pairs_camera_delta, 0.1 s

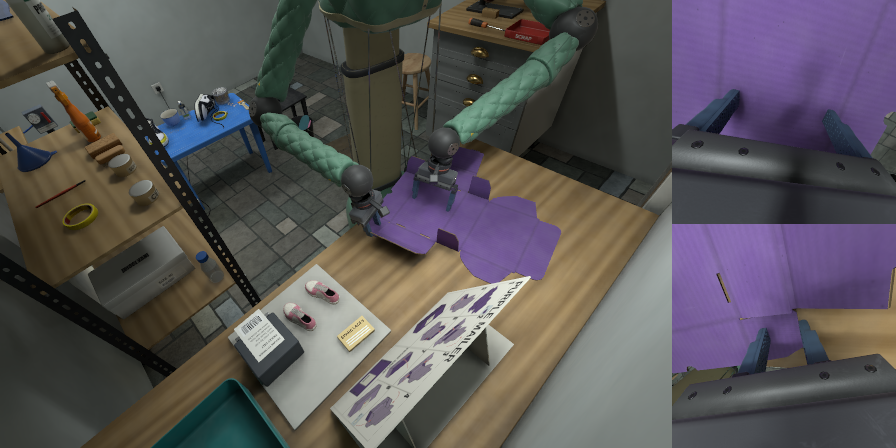R 119 11 1085, 29 62 73, -57 72 -39, 39. L 317 -77 1126, 1 76 65, -80 -38 46, 109. Base. Camera 860, -13 -64 -76

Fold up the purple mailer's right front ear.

R: position x=+3 y=-12 z=-6 rotation rx=+0.7 ry=+0.3 rz=-0.4 grip=-2 | L: position x=+1 y=+8 z=+10 rotation rx=-0.2 ry=-0.1 rz=+0.2 grip=+1 | base forward=+0 left=+0 turn_left=+0.0
